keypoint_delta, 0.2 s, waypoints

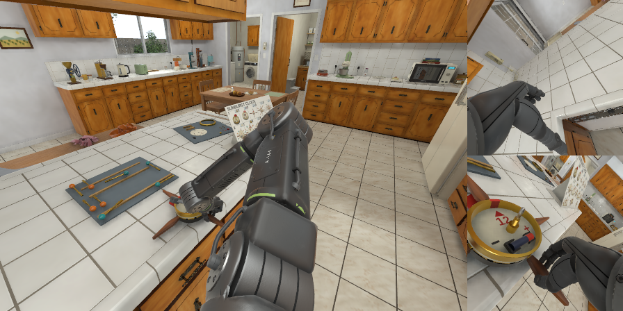R -85 537 497, -1 100 0, 36 1 93, 20, tips 12 23 104, 20 56 105, 5 54 105, -8 33 49, -17 32 45. L -454 228 -193, 0 100 0, 98 0 -22, 81, tips 13 10 103, 18 -89 104, 3 -90 105, -11 -90 102, -24 -88 86. Base. Head -77 30. Camera 571, 0 50 87, 100 0 0

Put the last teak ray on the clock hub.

R500500500499500494502501503t500500500i500501500m500501500r500500500l501501500 L500501499500500501500499501 B500500500 E501500
